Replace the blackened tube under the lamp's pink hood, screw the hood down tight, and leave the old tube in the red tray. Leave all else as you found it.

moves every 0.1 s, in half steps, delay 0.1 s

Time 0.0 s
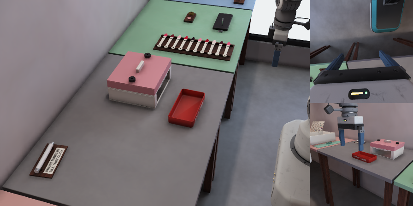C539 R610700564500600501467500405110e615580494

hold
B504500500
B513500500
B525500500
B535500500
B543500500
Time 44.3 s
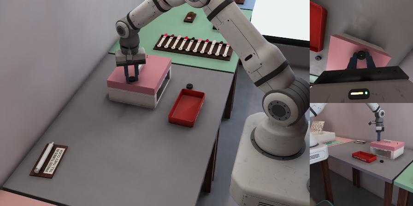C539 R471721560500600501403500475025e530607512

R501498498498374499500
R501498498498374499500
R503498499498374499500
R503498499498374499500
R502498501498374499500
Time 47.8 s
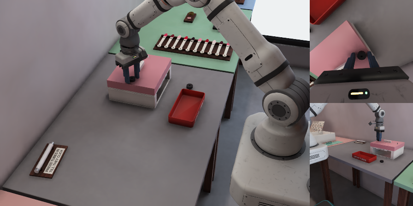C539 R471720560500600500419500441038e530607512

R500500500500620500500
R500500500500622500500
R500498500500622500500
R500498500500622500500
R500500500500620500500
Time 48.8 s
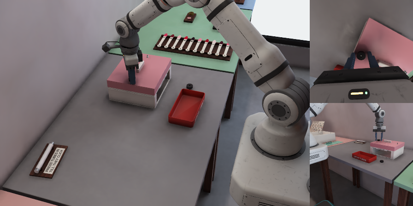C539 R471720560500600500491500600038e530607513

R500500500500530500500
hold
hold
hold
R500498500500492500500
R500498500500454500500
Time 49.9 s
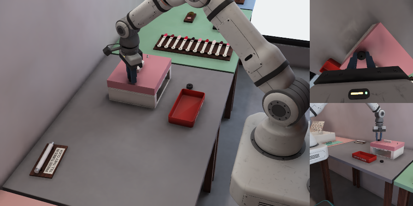C539 R471720560500600500444500583025e530607512

R502498501498378499500
R502498501498378499500
R500498500498380499500
R500498500498380499500
R500498500498378499500
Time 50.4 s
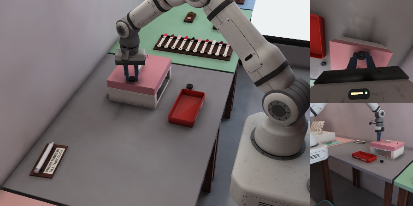C539 R471720560500600500400500492025e530607512

R500498500498378499500
R500498500498378499500
R500498500500380500500
R500498500500380500500
R500498500500378500500
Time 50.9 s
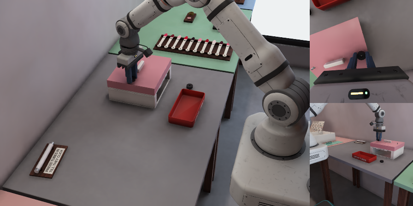C539 R471720560500600500458500409025e530607512

R500498500500378500500
R500498500500378500500
R500498500498380499500
R500498500498380499500
R500498500498378499500
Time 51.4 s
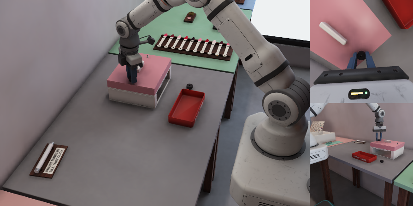C539 R471720560500600500558500419025e530607512

R500498500498378499500
R500498500498378499500
R500498500498380499500
R500498500498380499500
R500498500498386499500
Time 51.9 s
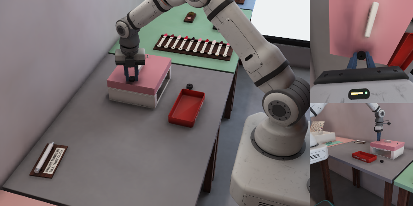C539 R471720560500600500599500511025e530607512

R500498500498424499500
hold
hold
R500498500500500500500
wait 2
R500498500500500500513
hold
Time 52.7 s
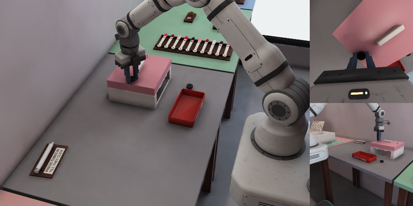C539 R471720560500600500580500561025e530607512

hold
hold
hold
hold
R502500501500526500500
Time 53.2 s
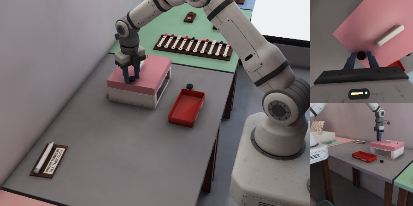C539 R471720560500600500580500561038e530607512

R502500501500570500500
R500500500500606500500
R501500498500620500500
R501500498500622500500
R500500500501620498500
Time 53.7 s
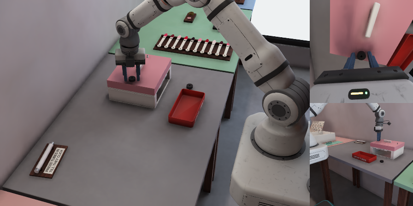C539 R471720560500600500600500492038e530607512

R500500500501620498500
R500500500500620500500
R500498500500622500500
R500498500500622500500
R500500500501622498500
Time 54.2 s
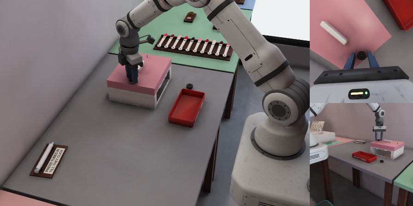C539 R471720560500600500542500409038e530607513

R500500500500620500500
R500500500502620501500
R500500500502620501500
R501500498500622500500
R500498500500622500500
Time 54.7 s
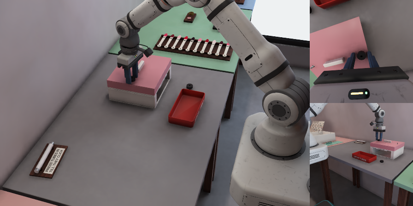C539 R471720560500600500442500419038e530607512

R502498501500622500500
R500498500500620500500
R500500500500620500500
R500500500500620500500
R500500500500622500500
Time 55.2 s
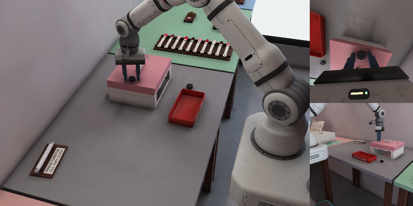C539 R471720560500600500401500511038e530607512

R501500498500622500500
R500500500500622500500
R500500500500620500500
R500500500501620498500
R500500500501620498500
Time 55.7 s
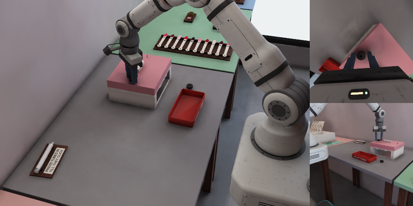C539 R471720560500600500461500592038e530607513

R500498500500596500462
R500498500502552501500
hold
hold
hold
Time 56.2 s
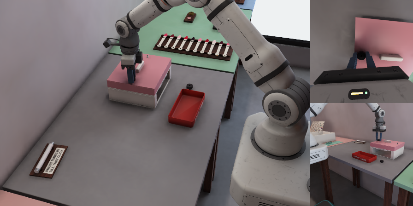C539 R471720560500600500514500599025e530607512

hold
R502500501500474500500
R502500501500430500500
R502500501500394500500
R502500501498380499500
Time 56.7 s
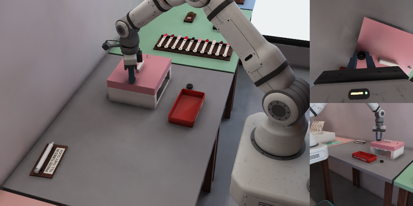C539 R471720560500600500484500599025e530607512

R502500501498378499500
R502500501498378499500
R502500501498378499500
R502500501498378499500
R502500501498378499500
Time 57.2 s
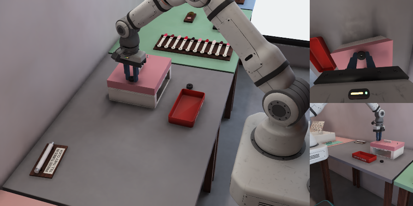C539 R471720560500600501406499534025e530607512

R502500501498378499500
R501500503498378499500
R499500502498378499500
R499500502498378499500
R499500502500378500500
